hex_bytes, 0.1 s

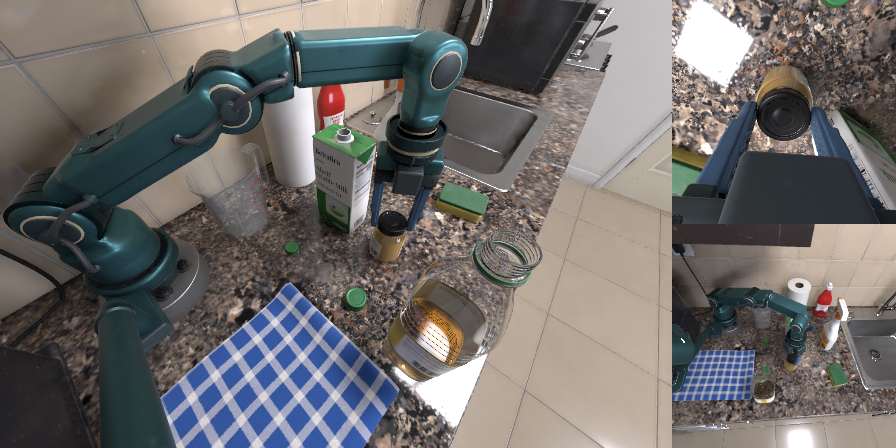R 96 312 264, 2 100 0, -98 2 18, 49. Camera 1311, 0 77 64, 100 0 0

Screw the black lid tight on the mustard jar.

8008008007F880680625A
